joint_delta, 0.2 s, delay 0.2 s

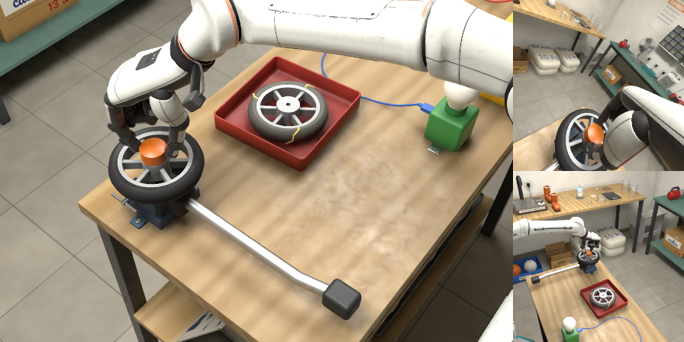R joints -7 22 82 4 48 -41, 743 151 145, -1 -1 -100, 90 44 -1, 22, tips 21 36 176, 21 96 178, 9 64 89, -14 60 79, -31 60 72. Torso joints 421. Camera 171 565 878, 42 -49 -76, -77 -64 -1

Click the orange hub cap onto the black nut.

R500499502502498499510t500492500i500509500m500499505r500499503l500499504
